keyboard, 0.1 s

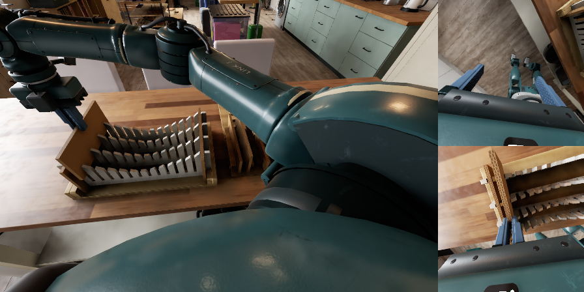R -363 301 335, 0 100 0, 99 0 11, 7. L -376 174 -50, 0 100 0, 70 0 72, 110. Base. Head -46 49. Camera 469, 0 75 66, 100 0 0

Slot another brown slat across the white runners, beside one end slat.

R> f6 x7
